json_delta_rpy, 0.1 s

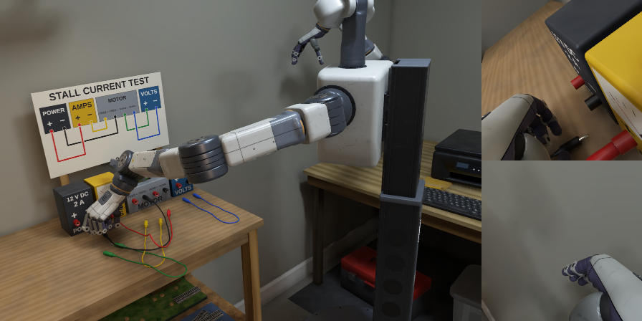R 327 -446 371, 0 0 -100, 100 0 0, 96, tips 15 -12 123, 21 106 124, 4 106 125, -13 107 122, -28 104 102. L 644 482 11, 9 -4 -100, -44 -90 0, 11, tips 17 -29 106, 17 -66 108, 6 -43 74, -10 -40 66, -22 -39 60. Base. Camera -215 1257 614, 43 -83 -35, -90 -44 -6

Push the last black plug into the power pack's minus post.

{"left": {"position": {"x": -1.2, "y": -0.1, "z": -6.6}, "rotation": {"roll": -0.3, "pitch": 0.0, "yaw": -0.3}, "grip": 0.04}}
